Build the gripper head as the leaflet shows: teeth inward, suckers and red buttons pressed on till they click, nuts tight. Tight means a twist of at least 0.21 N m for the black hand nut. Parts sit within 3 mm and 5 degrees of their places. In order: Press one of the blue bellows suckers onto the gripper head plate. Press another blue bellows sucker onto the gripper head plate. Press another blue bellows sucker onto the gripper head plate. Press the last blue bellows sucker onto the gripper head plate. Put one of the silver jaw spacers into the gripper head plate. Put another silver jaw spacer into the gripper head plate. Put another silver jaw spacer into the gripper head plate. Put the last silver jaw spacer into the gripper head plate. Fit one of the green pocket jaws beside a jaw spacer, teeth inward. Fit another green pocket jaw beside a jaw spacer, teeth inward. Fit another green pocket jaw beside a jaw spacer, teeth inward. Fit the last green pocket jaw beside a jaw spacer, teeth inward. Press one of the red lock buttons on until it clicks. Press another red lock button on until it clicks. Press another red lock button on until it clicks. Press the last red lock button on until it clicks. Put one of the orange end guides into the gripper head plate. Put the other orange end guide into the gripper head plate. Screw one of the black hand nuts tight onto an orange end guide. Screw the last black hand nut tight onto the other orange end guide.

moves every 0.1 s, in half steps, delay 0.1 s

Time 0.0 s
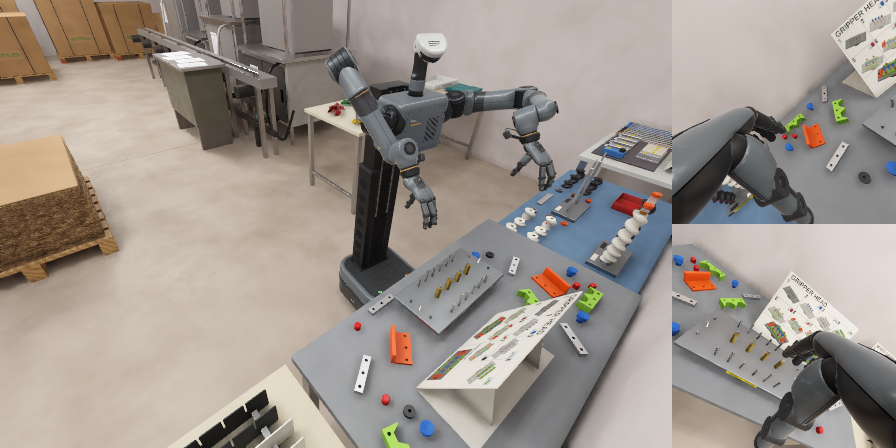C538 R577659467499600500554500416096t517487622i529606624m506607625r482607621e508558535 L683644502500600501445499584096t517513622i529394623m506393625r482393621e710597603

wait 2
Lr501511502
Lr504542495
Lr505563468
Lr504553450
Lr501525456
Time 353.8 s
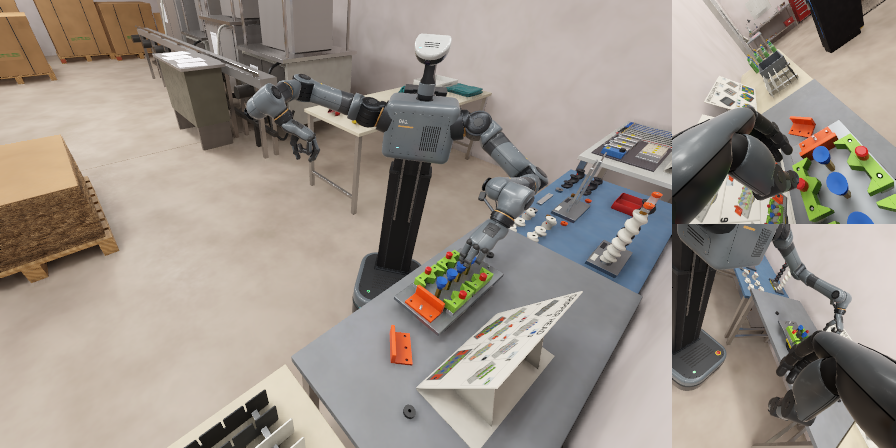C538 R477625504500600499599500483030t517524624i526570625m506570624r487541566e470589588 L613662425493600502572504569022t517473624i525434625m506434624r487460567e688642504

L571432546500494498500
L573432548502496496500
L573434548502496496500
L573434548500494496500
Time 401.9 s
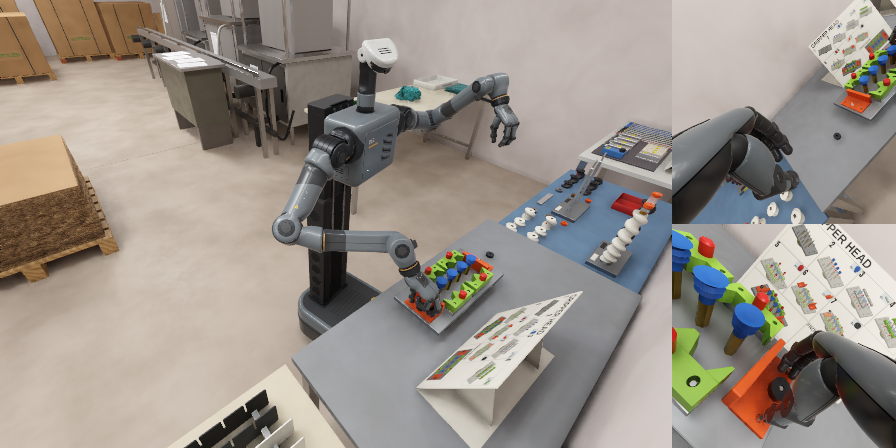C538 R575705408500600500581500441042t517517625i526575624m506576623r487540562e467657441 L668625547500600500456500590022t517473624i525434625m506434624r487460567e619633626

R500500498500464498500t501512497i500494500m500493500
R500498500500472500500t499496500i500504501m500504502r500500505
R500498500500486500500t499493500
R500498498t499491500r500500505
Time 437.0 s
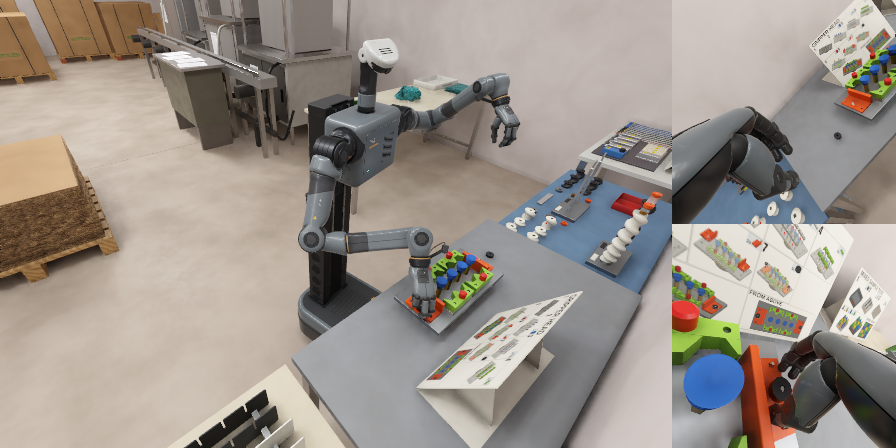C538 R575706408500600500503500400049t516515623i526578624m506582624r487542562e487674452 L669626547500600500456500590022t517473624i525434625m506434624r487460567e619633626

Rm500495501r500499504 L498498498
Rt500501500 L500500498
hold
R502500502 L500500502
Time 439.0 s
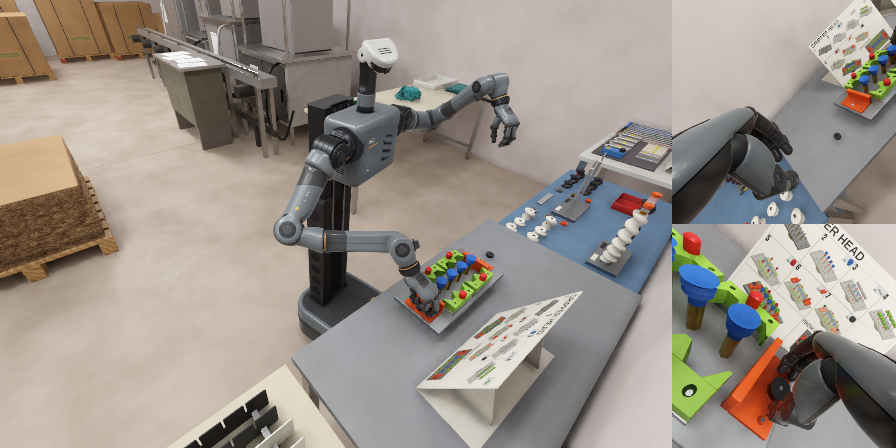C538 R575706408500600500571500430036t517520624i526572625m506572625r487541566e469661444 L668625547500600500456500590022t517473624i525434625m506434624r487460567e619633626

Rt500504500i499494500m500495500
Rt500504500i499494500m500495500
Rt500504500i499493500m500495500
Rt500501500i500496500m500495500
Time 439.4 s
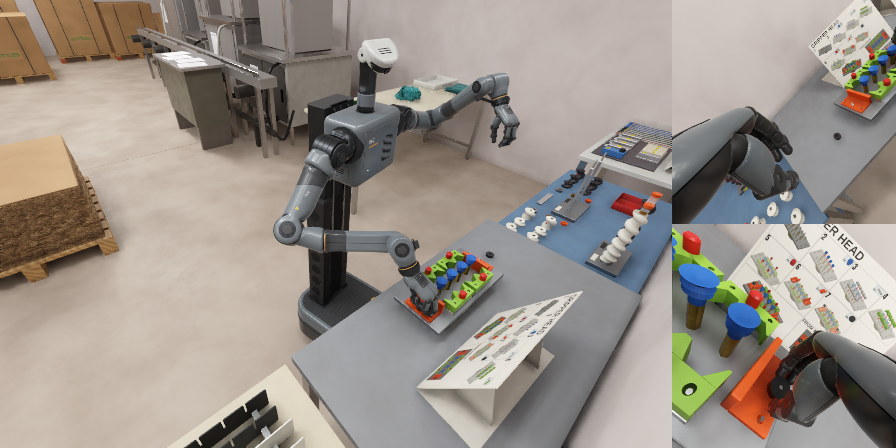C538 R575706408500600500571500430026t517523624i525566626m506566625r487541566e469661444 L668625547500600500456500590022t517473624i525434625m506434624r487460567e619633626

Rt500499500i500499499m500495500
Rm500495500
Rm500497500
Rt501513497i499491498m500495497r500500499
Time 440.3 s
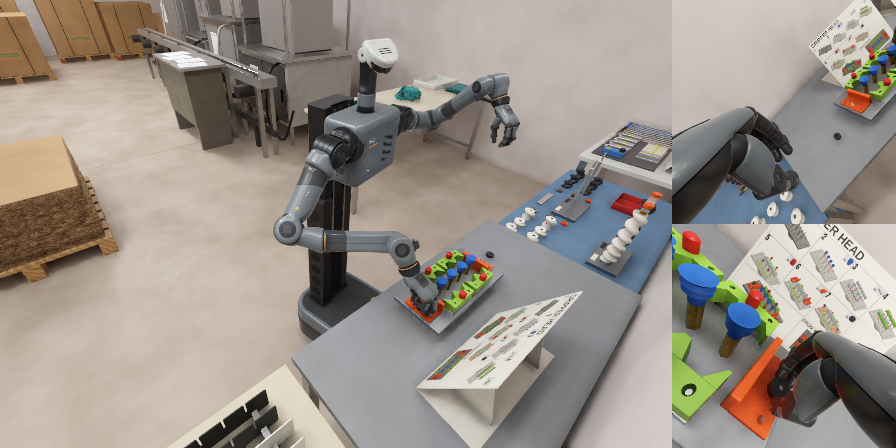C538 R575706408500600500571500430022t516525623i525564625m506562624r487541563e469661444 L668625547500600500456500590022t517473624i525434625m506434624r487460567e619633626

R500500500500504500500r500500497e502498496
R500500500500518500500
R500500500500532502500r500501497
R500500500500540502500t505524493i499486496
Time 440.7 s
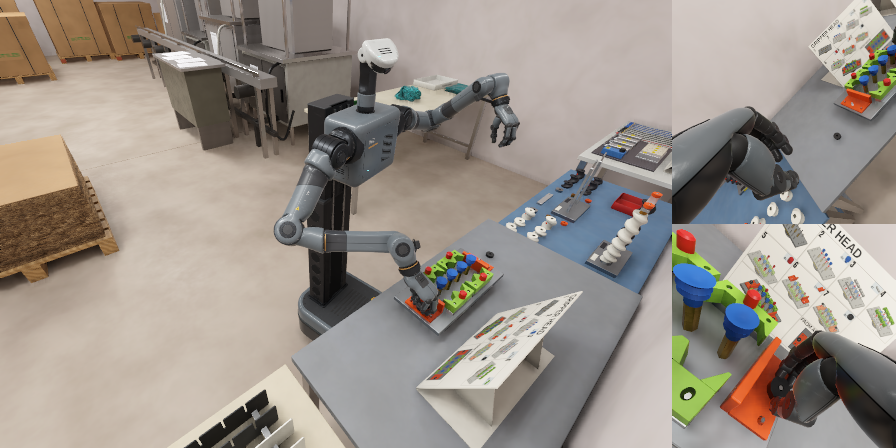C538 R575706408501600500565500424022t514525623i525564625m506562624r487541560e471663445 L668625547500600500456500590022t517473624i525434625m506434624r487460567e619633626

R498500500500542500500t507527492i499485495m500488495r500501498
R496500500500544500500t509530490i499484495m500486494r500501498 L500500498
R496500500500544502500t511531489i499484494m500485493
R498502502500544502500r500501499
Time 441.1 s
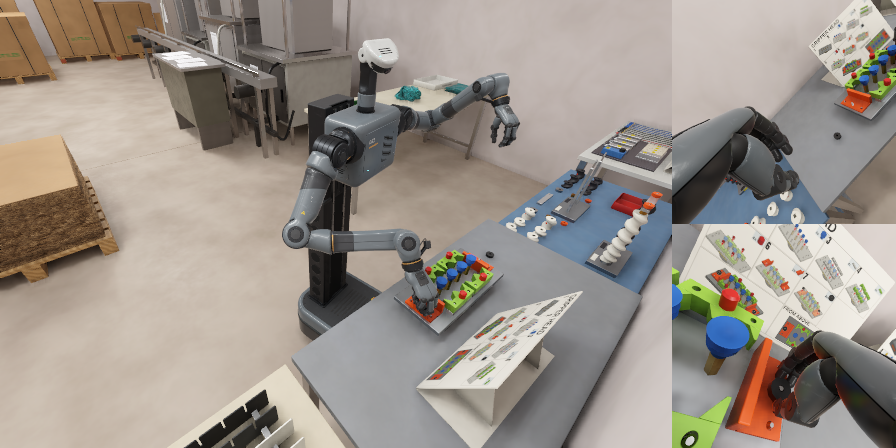C538 R575706408501600500539500408021t511525623i525564625m506561624r487542557e477669449 L668626547500600500456500590022t517473624i525434625m506434624r487460567e619633626

R498500502500542500500t513531490i498482494m500487494
R500500502500526500500
R506500502500510500500t513529490i498480493m500493497
R508500502 L502500502
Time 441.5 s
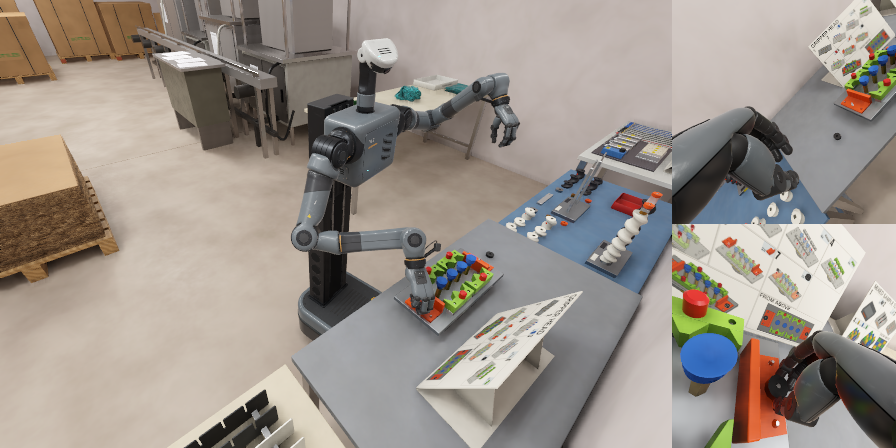C538 R573706408500600500517500401017t512528623i525565625m506557623r486543556e482673451 L668625547500600500456500590022t517473624i525434625m506434624r487460567e619633626

R510500502
Rt509522494i499484495m500495498 L504502502
Rt503508499i499495499m500498500
Rt500499500i500501500m500501500
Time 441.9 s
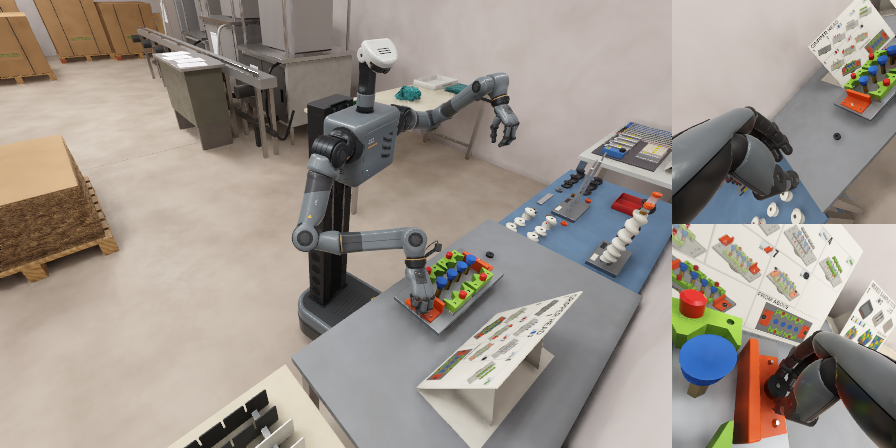C538 R574706408500600500516500401018t512527623i525565625m506557623r486543556e482673451 L668625547500600500456500590022t517473624i525434625m506434624r487460567e619633626

Ri500501500m500501500
Rt501499500i500502500m500502500 L502502500
Rt502499500i500502500m500502500
Rt503496500i501506500m500507500r500499502
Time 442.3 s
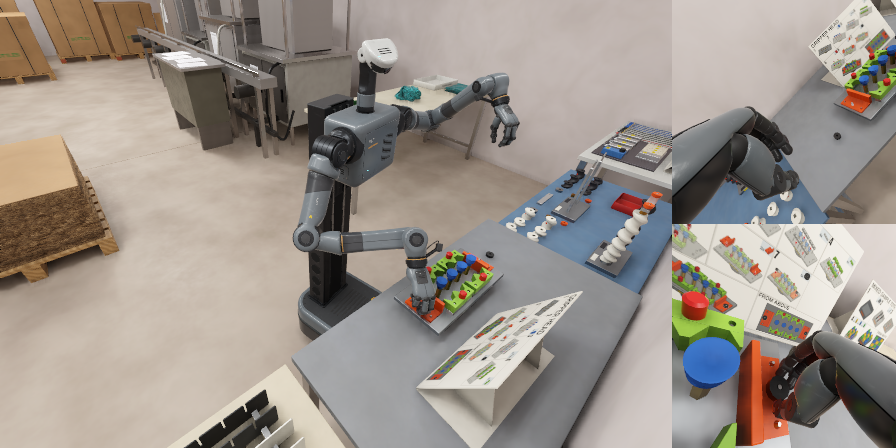C538 R574706408500600500516500401024t511523623i525568626m506561624r486543556e483673451 L668625548500600500456500590022t517473624i525434625m506434624r487460567e619633626

Rt505490500i501510499m500516500r500499505 L502500498
R502500500t505489500m500519500r500497507
Rt503495500m500513500r500498507 L500500498
Rt501500500m500503501r500499505
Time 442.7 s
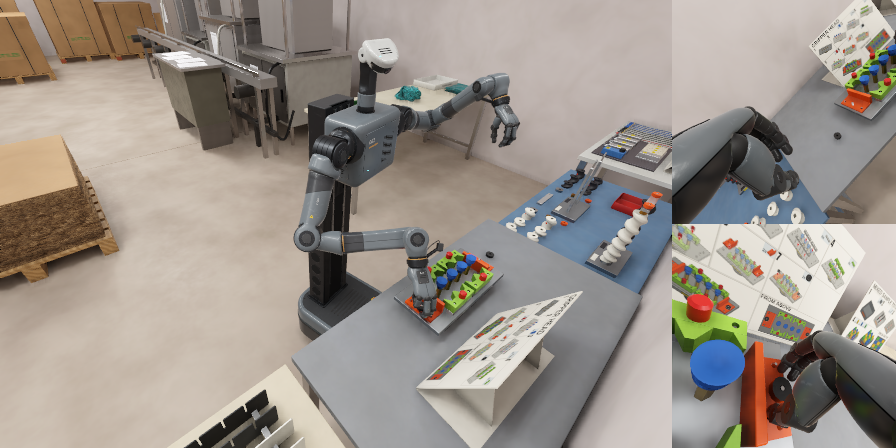C538 R575706408500600500516500401048t517514623i526577625m506580624r487540564e483673451 L668625547500600500456500590022t517473624i525434625m506434624r487460567e619633626

Rr500500503
hold
Rt500501500r500500501
hold
hold
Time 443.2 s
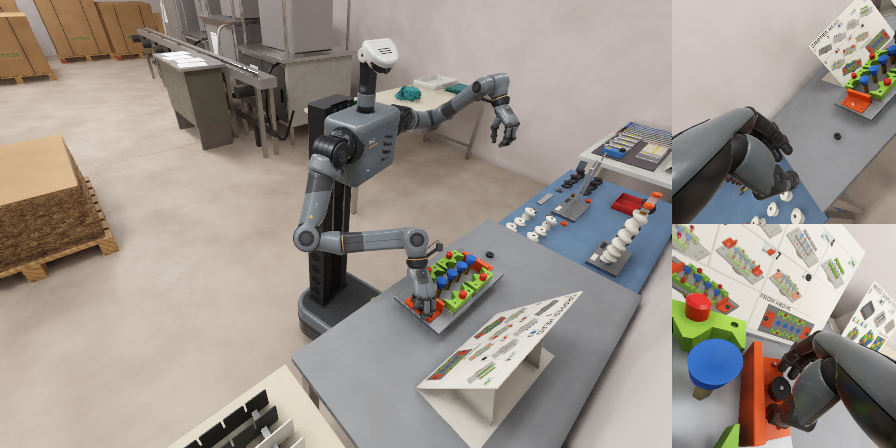C538 R575706408500600500516500401045t517516623i526577625m506577625r487540566e483673451 L668625547500600500456500590022t517473624i525434625m506434624r487460567e619633626

Rt500502500i500499500m500499500 L498510482t500505500i501494500m500494500
R498496500t500506500i500497500m500497499r500500499 L499524462500498500500t500511500i501489500m500489500
R496474496500498500500t500502500i500499500m500499500r500500501e494490488 L499546446500496500500t500511500i501489500m500489500
R492450490500494500500t500500501 L499564436500494500500
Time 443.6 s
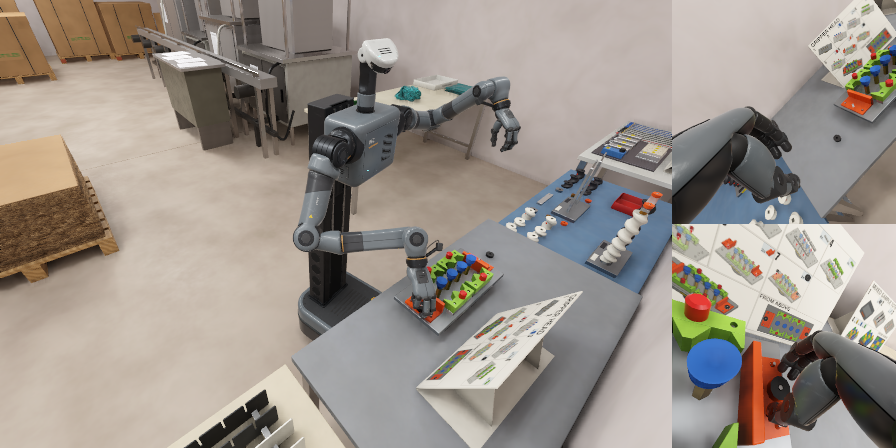C538 R574702407500600500517500401040t517519623i526576625m506576624r487540566e482672450 L668633538500600500454499589042t517482624i526424625m506423625r487460567e620632625

R484428482500488500500t500498500r500500501 L499576434
R475414475500482500500 L499580434498496498500
R467406469500478500500 L498584432498494498500
R463404463500476500500 L498584432
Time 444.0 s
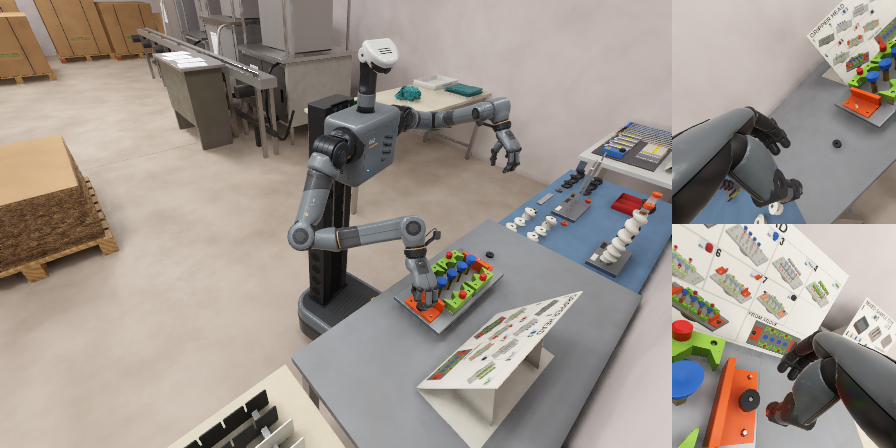C538 R568684402501600500531500405042t517518623i526576625m506576625r487540567e478667445 L668650524500600501451499587046t517484624i526422625m506422625r487460567e622633623

R459406461500474500500 L497586434498496498500
R457408459500474502500 L499588434498494498500
R455408461500472502500 L499588436
R453408461500472500500 L499588438498496500500
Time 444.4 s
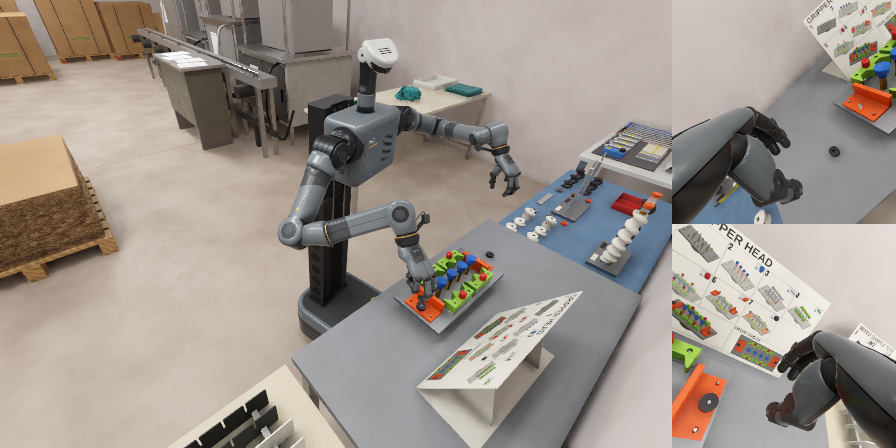C538 R559664393500600500550500413042t517518623i526576625m506576625r487540567e472660441 L668669511500600501448499586046t517484624i526422625m506422625r487460567e626639615

R449410461500470500500 L499590440498496500500
R445410461500470500500 L497592438500496498500
R443412463500470500500 L497592440500496498500
R443414465500470500500 L499592444498496498500
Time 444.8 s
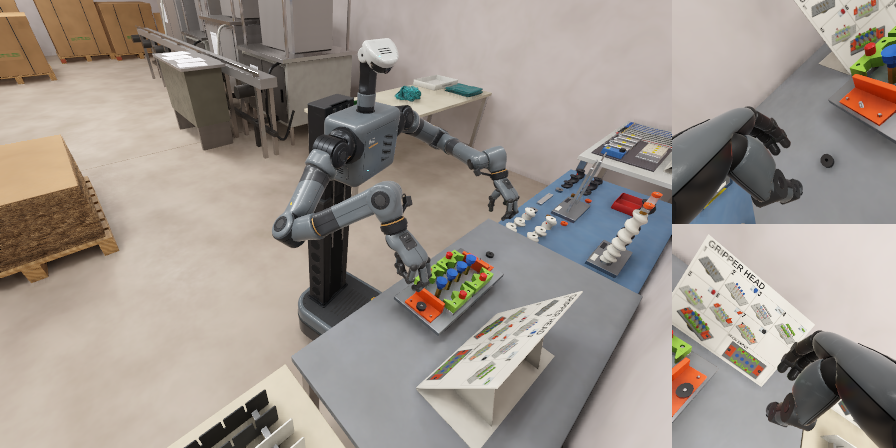C538 R549647386500600500566500425042t517518623i526576625m506576625r487540567e470654437 L668686500500600501446499584046t517484624i526422625m506422625r487460567e627649604

R441416467500468500500 L499594450
R441420469500468500500e485450476 L499592456498496498500
R447432473500472500500e472442481 L501584466
R453444477500476500500e470444487 L500572478500498500500
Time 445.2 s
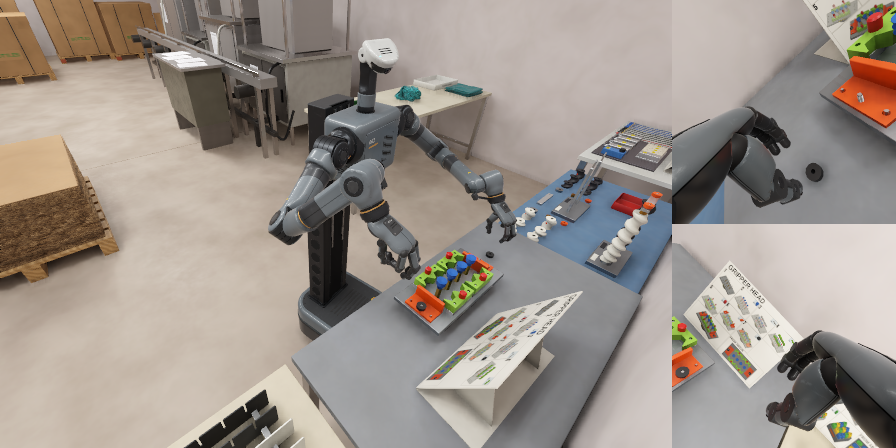C538 R537631379500600500581500442042t517518623i526576625m506576625r487540567e467644432 L668705490501600501444500583046t517484624i526422625m506422625r487460567e624659595

R460462483500480500500e472456495 L500556490
R472480487500484500500e484474498 L500544498
R486492492 L500524500
R496498496500498500500 L500510500
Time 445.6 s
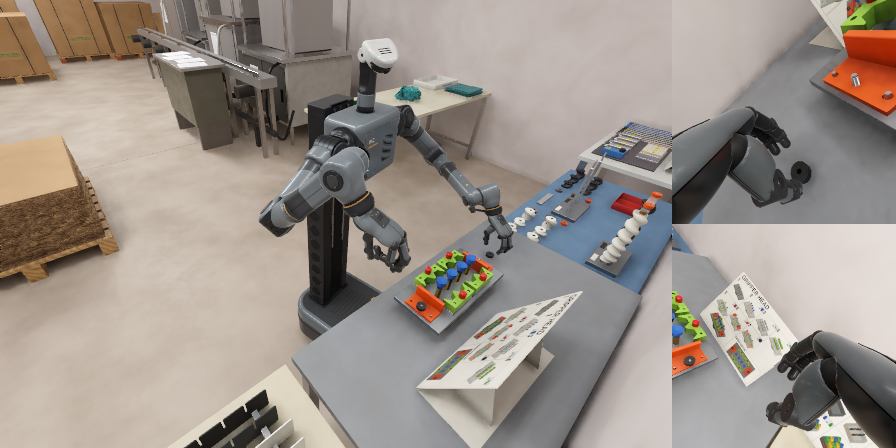C538 R530625376500600500587500452042t517518623i526576625m506576625r487540567e463638432 L668714489500600501444499583046t517484624i526422625m506422625r487460567e622662593

hold
hold
L500512504
L500526506
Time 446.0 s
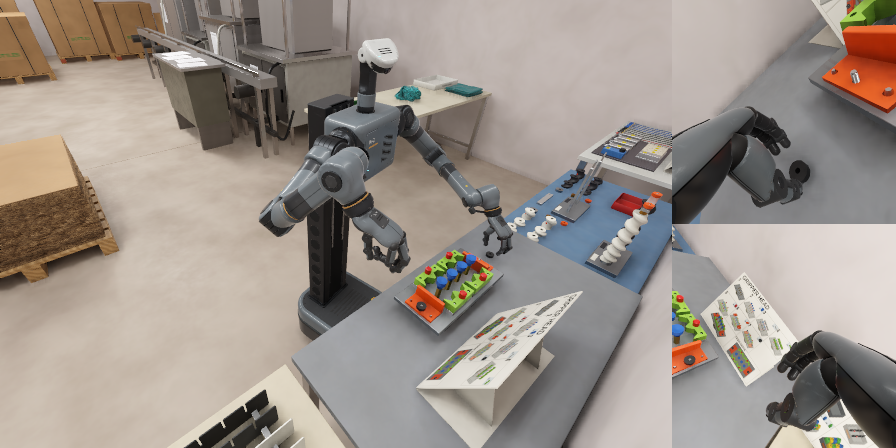C538 R530625376500600500588500452042t517518623i526576625m506576625r487540567e463638432 L668716489501600501444500583046t517484624i526422625m506422625r487460567e622662593

R498500500 L500536502
L500536500
L500528500498500498500
L500518500
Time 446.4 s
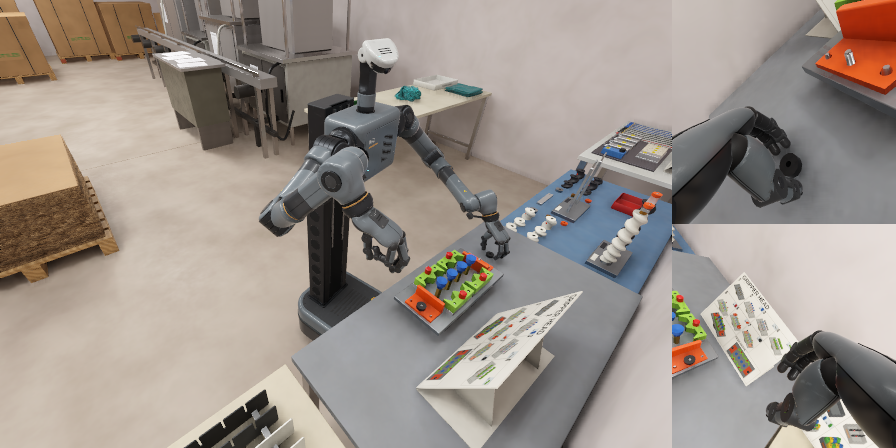C538 R530625375500600500587500452042t517518623i526576625m506576625r487540567e463638432 L668723490501600500444500583046t517484624i526422625m506422625r487460567e620664592

R500498502 L500510500
hold
hold
R500500500
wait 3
L500500502
hold
hold
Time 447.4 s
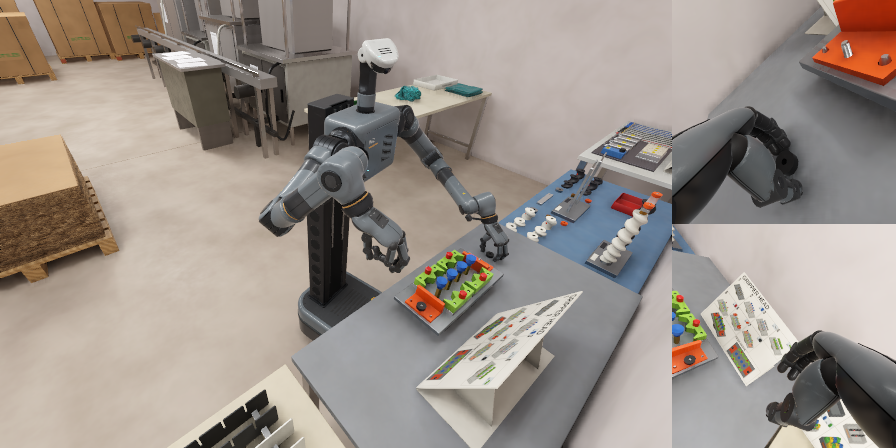C538 R530625376500600500587500452042t517518623i526576625m506576625r487540567e463638432 L668724490501600500444501583046t517484624i526422625m506422625r487460567e620665592

hold
Lt500494500i499506500m500505500
hold
Li499506500m500505500
Lt500496500i499506500m500505500
Lt500496500i499506500m500505500
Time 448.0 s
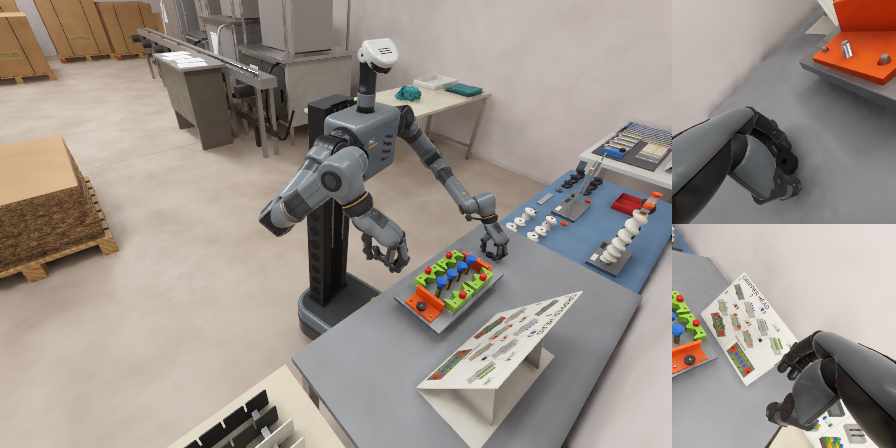C538 R530625376500600500587500452042t517518623i526576625m506576625r487540567e463638432 L668724490501600500444501583035t517479624i526428625m506427625r487460567e620665592

Lt500496500i499506500m500505500
Lt500496500i499507500m500505500
Lt500500499i500502500m500505500
Li500501499m500505500
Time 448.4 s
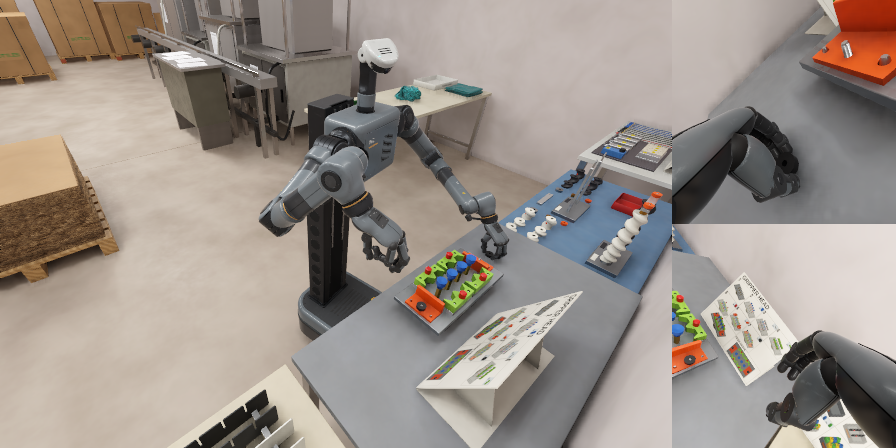C538 R530625376500600500587500452042t517518623i526576625m506576625r487540567e463638432 L668724490501600500444501583026t517477624i525434626m506433625r487460567e620665592

L500498500m500505500
L500492500t500498500i500504499m500500499
L500482500t501488498i499508498m500503498r500500499
L500468500t502479495i499512497m500507497r500500497
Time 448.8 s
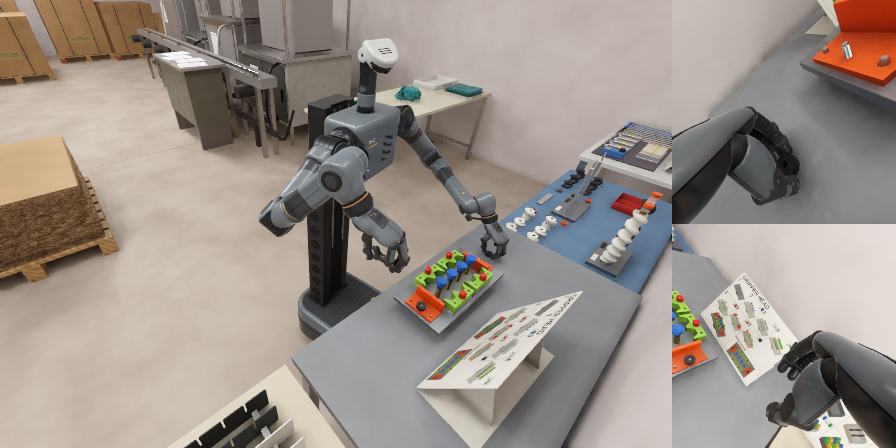C538 R530625376500600500587500452042t517518623i526576625m506576625r487540567e463638432 L668723490501600500444501583025t516478623i525435625m506437624r487460567e620664592

L500450500t502477494i499512497m500509497
L498452500t502482496i499511497m500507498r500500497
L498474500r500500497
Lt503483496r500500497
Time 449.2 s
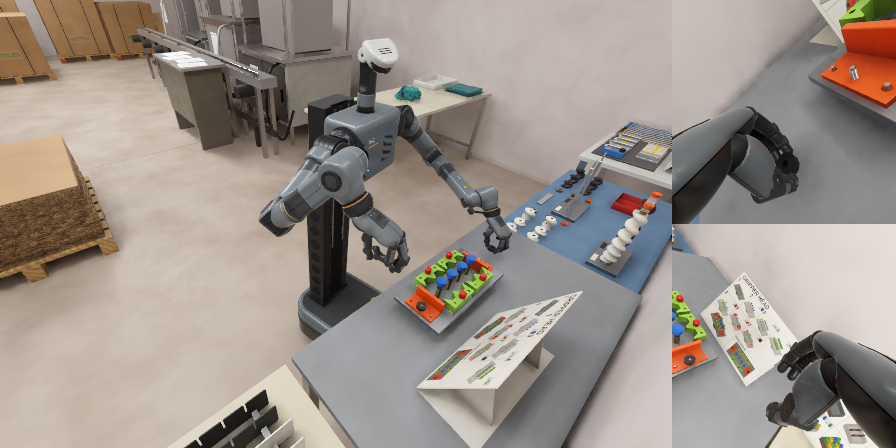C538 R530625376500600500587500452042t517518623i526576625m506576625r487540567e463638432 L668714490501600500444501583022t516475623i525436625m506438624r487460563e622662594

Lm500507497r500500497
hold
L498488498500498500500t503481495i499512496r500499497
L492470492500494500500
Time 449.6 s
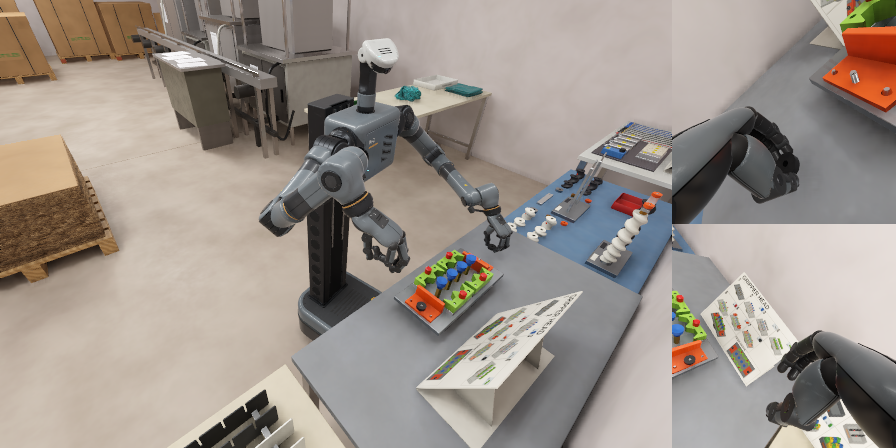C538 R530625376500600500587500452042t517518623i526576625m506576625r487540567e463638432 L668713490501600500443501582022t516475623i525436625m506438624r487459559e622662594

L482454482500488500500
L471446467500480498500r500499498
L461448457500472498500
L455456453500470498500t503479494i499513496m500508496r500499499
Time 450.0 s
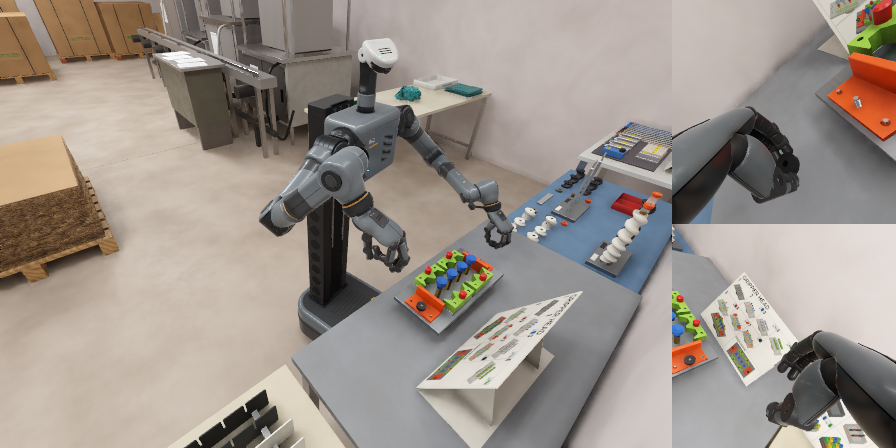C538 R530625376500600500587500452042t517518623i526576625m506576625r487540567e463638432 L662703483502600500432501574022t516475623i525436625m506438624r487458557e621664588

L455462451500468498500t503476493i499514496m500509496
L455468451500468498500t503475492i499515495r500499500
L453474449500468498500m500509496e492512428
L455478449500468498500e490508426
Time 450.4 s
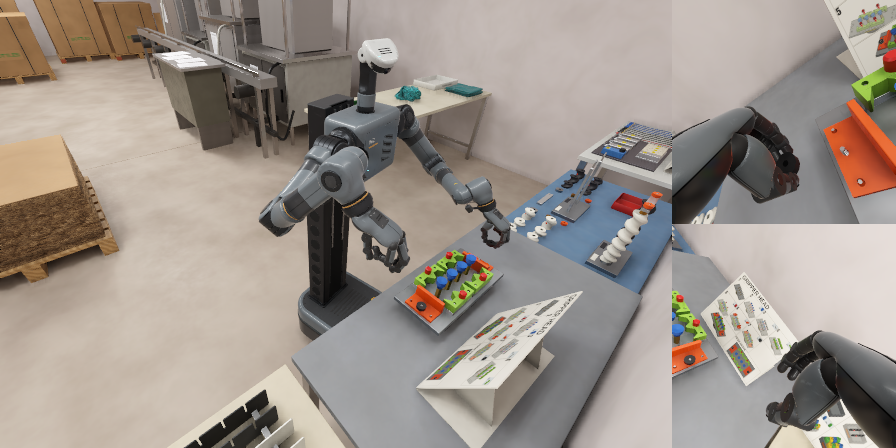C538 R530625376500600500587500452042t517518623i526576625m506576625r487540567e463638432 L654696474503600500418503558021t516475623i525436625m506438624r486457557e619668574

L459488453500468496500e484506428
L461502457500472498500
L471516469500480498500
L486526488502490498500
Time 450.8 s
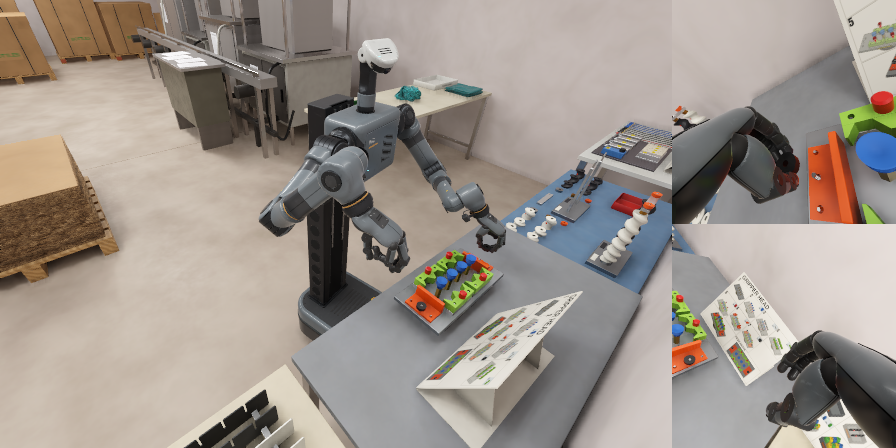C538 R530625375500600500587500451042t517518623i526576625m506576625r487540567e463638432 L644696463505600501407504537021t516475623i525436625m506438624r486457557e615669561

L498526498
hold
hold
R500500500
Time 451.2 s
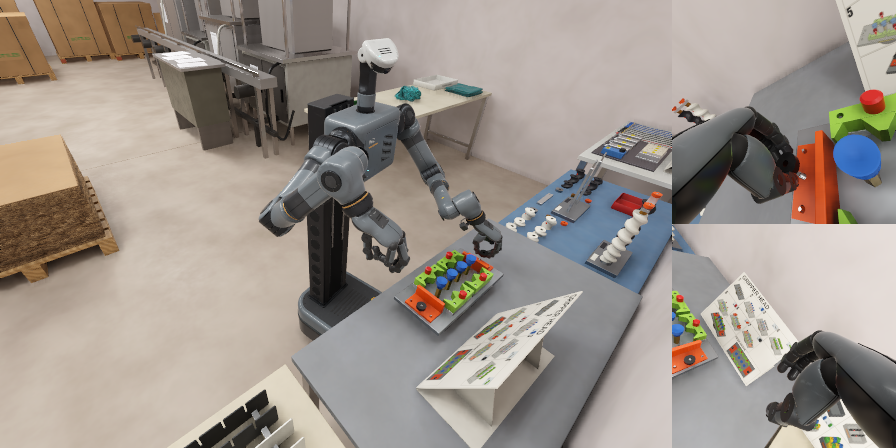C538 R530625376500600500587500452042t517518623i526576625m506576625r487540567e463638432 L644699463506600502407505536021t516475623i525436625m506438624r486457557e614670560

L498500500
hold
L498502500498500502500
L498514504494500506500
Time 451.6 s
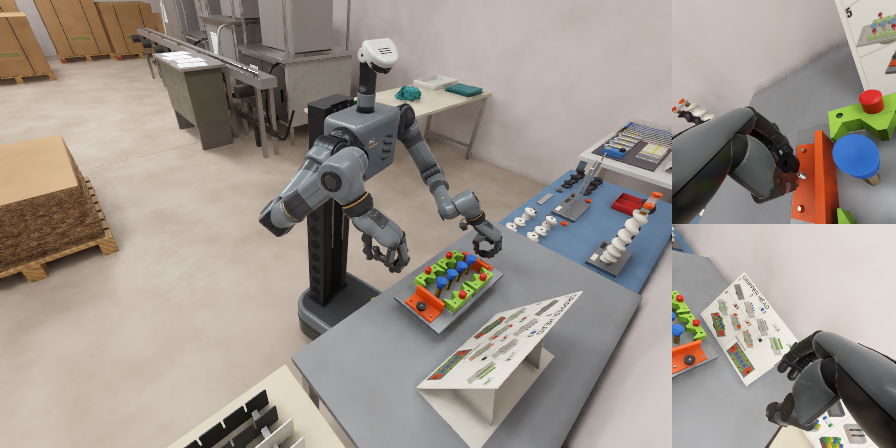C538 R530625376500600500587500452042t517518623i526576625m506576625r487540567e463638432 L644699463506600502407505536021t516475623i525436625m506438624r486457557e614670560

L498524508490500508500
L500524506492500506500
L500516504496500502500
L502512502
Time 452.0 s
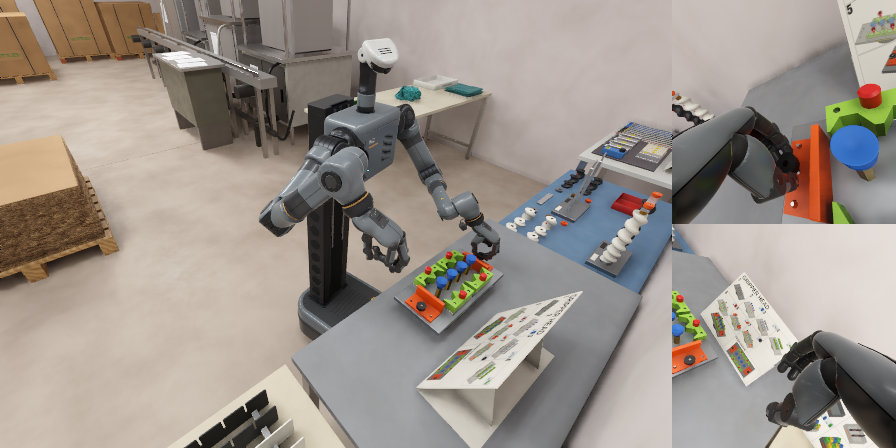C538 R530625376500600500587500452042t517518623i526576625m506576625r487540567e463638432 L643703464501600496407502536021t516475623i525436625m506438624r486457557e612672564

L500512500
hold
L500502500
Lt505476493
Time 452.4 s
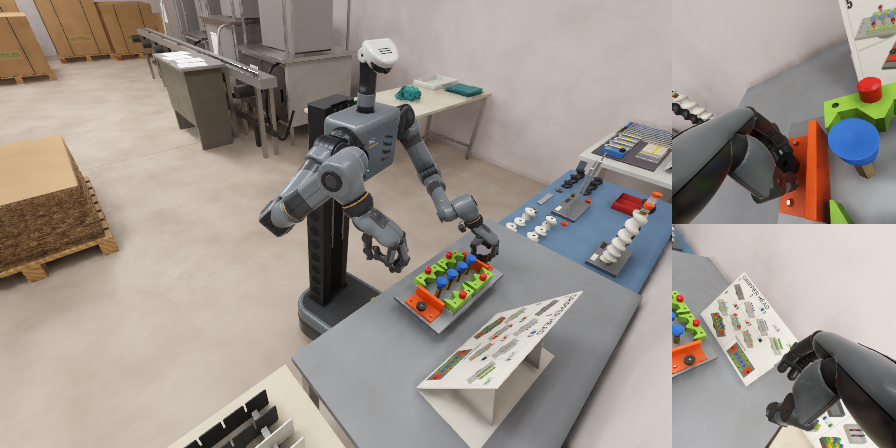C538 R530625376500600500587500452042t517518623i526576625m506576625r487540567e463638432 L643705464501600496407503536021t516475623i525436625m506438624r486457557e612672564

hold
hold
L500504500
L500506500
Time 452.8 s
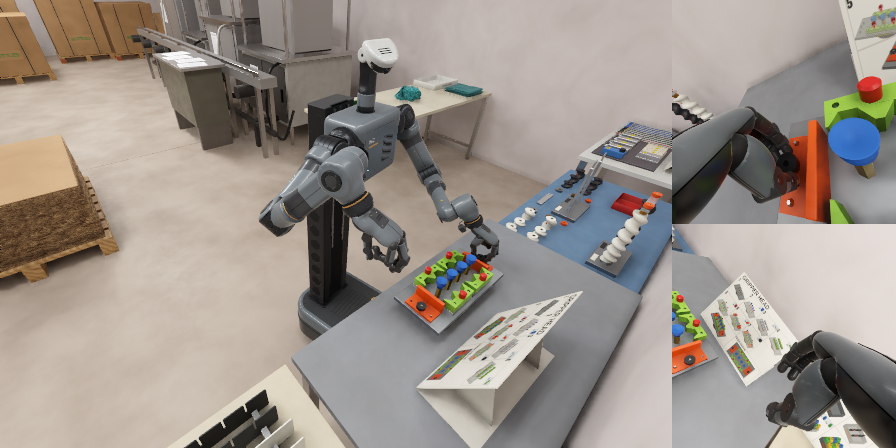C538 R530625376500600500587500452042t517518623i526576625m506576625r487540567e463638432 L644705464501600496407503536021t517475623i525436625m506439623r486457557e612672564

L500506498
hold
hold
hold
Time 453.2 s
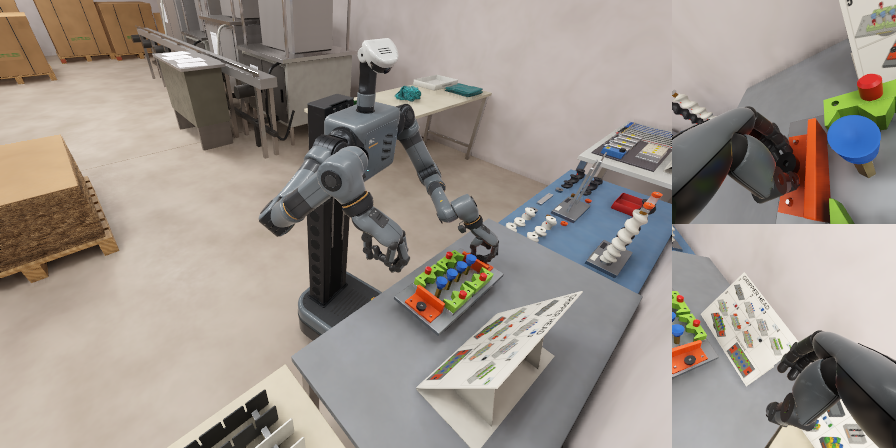C538 R530625376500600500587500452042t517518623i526576625m506576625r487540567e463638432 L644706464501600496407503536021t517475623i525436625m506439623r486457557e612672564

L504502494500504500500t501487497i499508498m500504498
L510502492502506500500t500499500i500500501m500501500
L514504490502508502500t500501500i500499500m500499500
L518504488500508502500i500497500m500497501
L520504488500508500500t501498499i500496499m500496500
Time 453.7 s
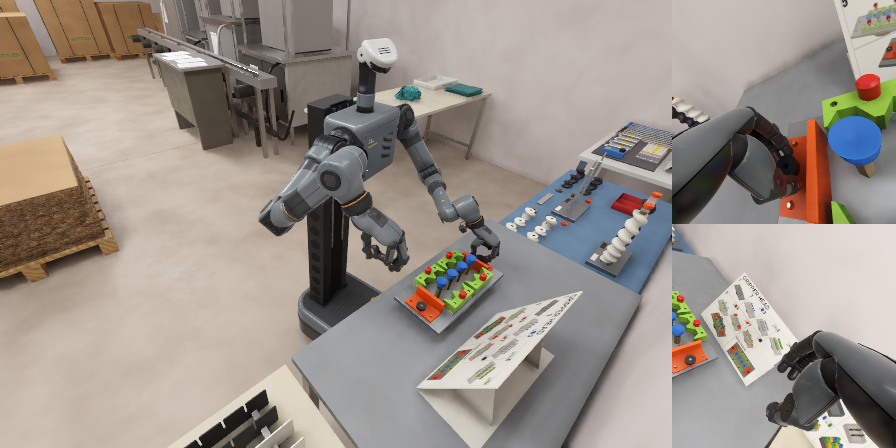C538 R530625376500600500587500452042t517518623i526576625m506576625r487540567e463638432 L645706463500600497409501541028t516482624i525436625m506439623r486457557e613671563

L520504488502508500500t502496499i500496500m500496500
L520504490502506500500t503497499i501490500m500490500r500501504
L522504490500506500500t503500500i502483500m500485501r500502506
L524506489500506500500t502504500i502477501m500481501r500503507
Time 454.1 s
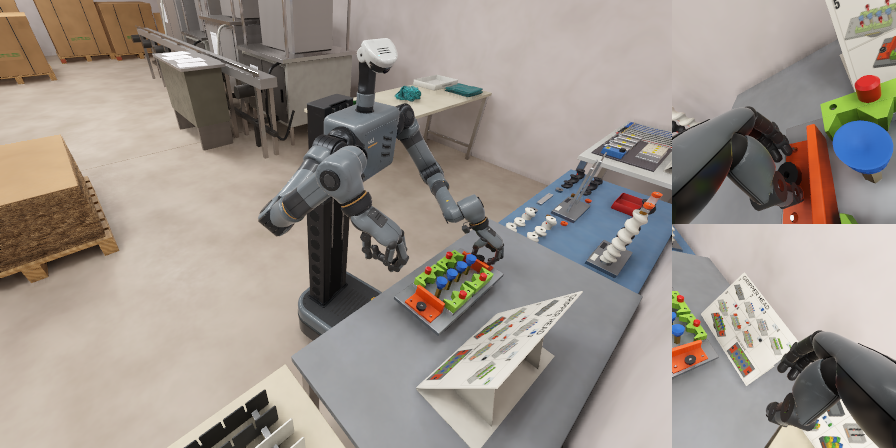C538 R530625376500600500587500451042t517518623i526576625m506576625r487540567e463638432 L647706462499600499411500545042t516492623i525436623m506431624r487458558e615670563

L524506489502506500500t502507500i503470499m500481501r500502506
L528506497502504500500t502510500i502480499m500481500e516488500
L534504505t501508500i501489500r500500503
L538504505i500498501
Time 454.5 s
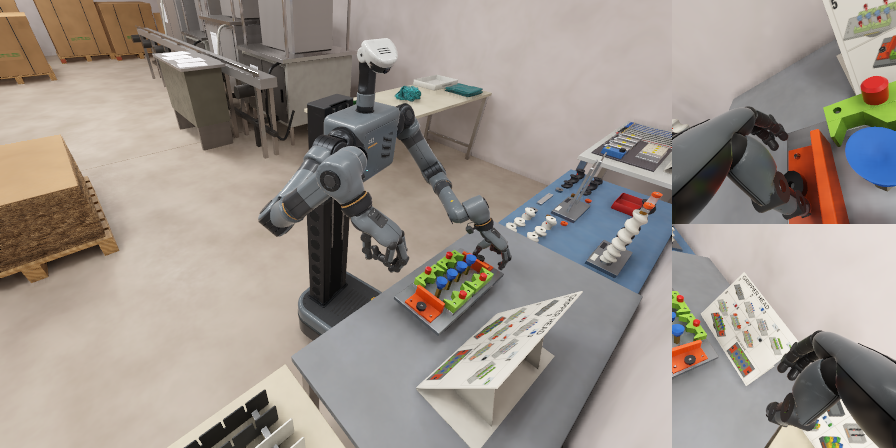C538 R530625376500600500587500451042t517518623i526576625m506576625r487540567e463638432 L651707461498600500413499549088t519510622i528403624m506407625r487460565e618668562

L534500501t498496501
L530500491t499489503
L524500479t500485505
L513500470t503483505
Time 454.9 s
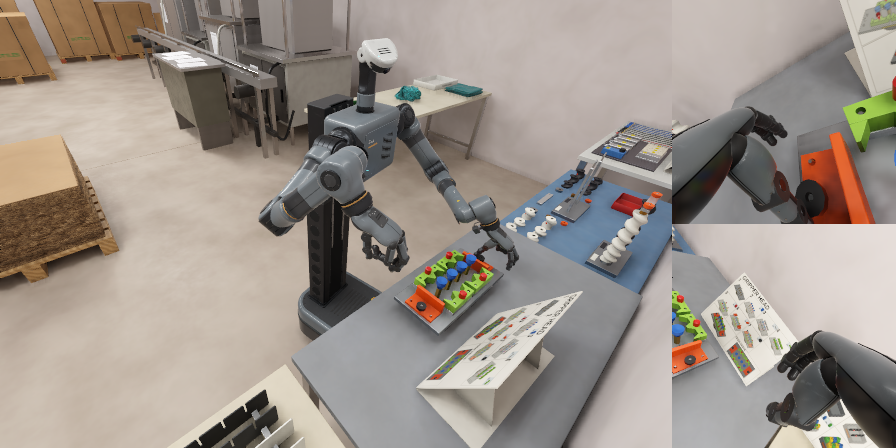C538 R530625376500600500587500452042t517518623i526576625m506576625r487540567e463638431 L657707461499600500413499549096t513516620i528403625m506403624r487460567e619666561

L499500464t506484505
L485500466t509489503
L473500471t511493502
R494500498 L464500485498498500500t511500501
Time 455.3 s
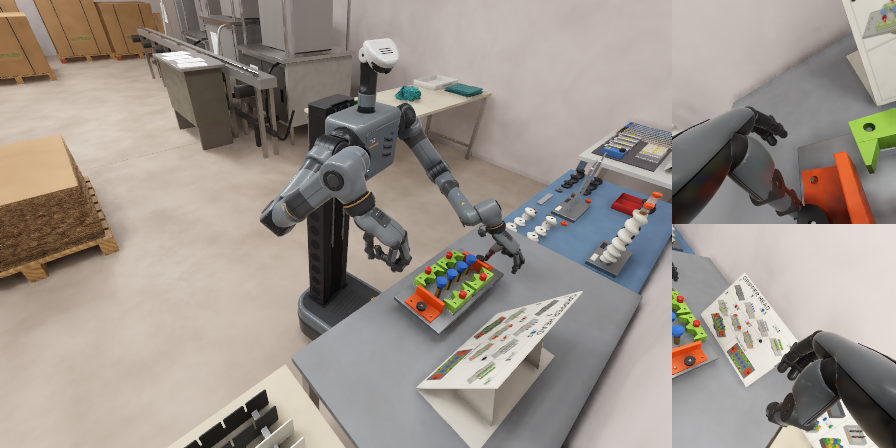C538 R531625376500600500588500452042t517518623i526576625m506576625r487540567e463638431 L657707454498600500413499550077t517496625i528403625m506403624r487460567e618666556

R496500500 L472500501t505504500
L478500514t502507499
R504498504 L486498522t498507498
R504498502 L493500528t495509498
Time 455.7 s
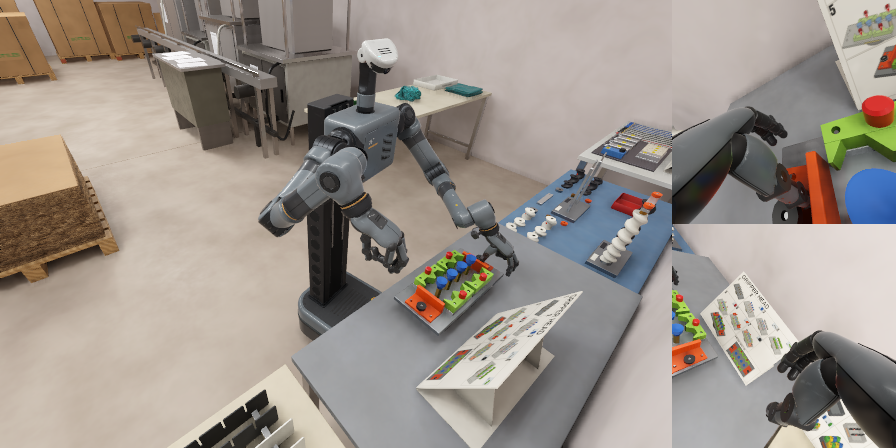C538 R530625375500600500587500451042t517518623i526576625m506576625r487540567e463638432 L651707455499600499413499549079t524498626i528403625m506403624r487460567e617668558

L503502530t493510498
R502498502 L515500530t492508498
L525500527t492504498
L534500517t491498500
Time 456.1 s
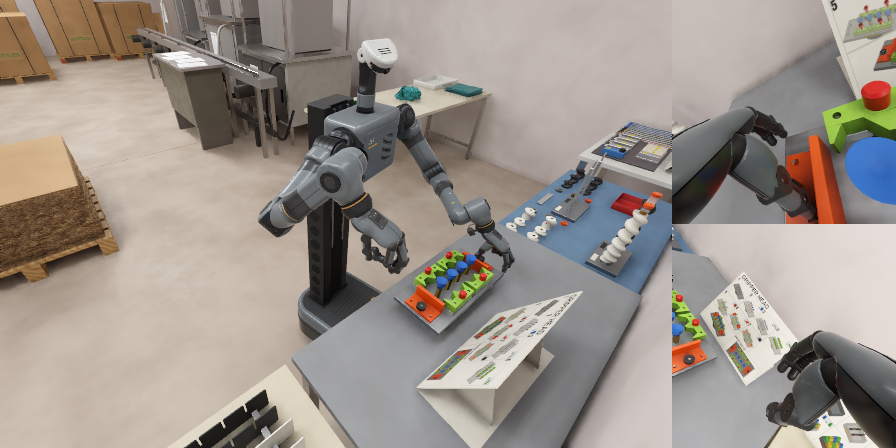C538 R530625375500600500587500451042t517518623i526576625m506576625r487540567e463638431 L651707460499600499413500549094t521513622i528403625m506403624r487460567e617669562

L536502503t492494501
R502502498 L530500487t495491502
R498502498 L519500476t499489503
R494502498 L507500470t503490503
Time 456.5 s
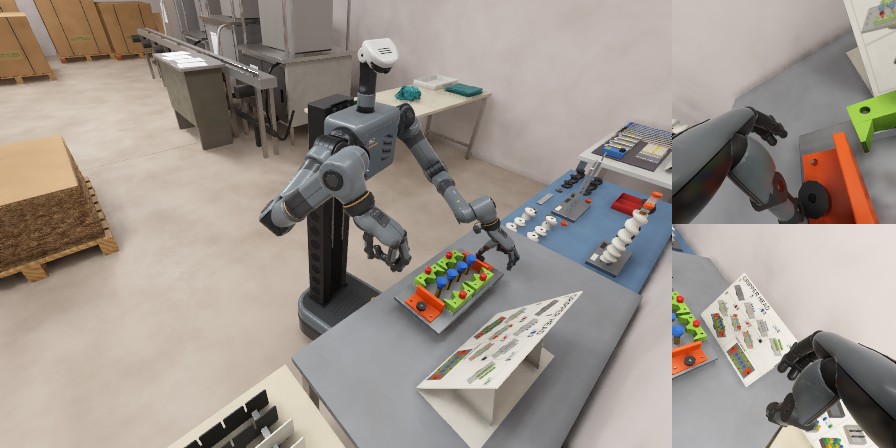C538 R531625376500600500588500452042t517518623i526576625m506576625r487540567e464638431 L658707461499600499413499549092t510512621i528403625m506403624r487460567e618667561

L499498470t506491503
L487498472t507493502e501492476
L475498473t508498501
L468498483t508504500
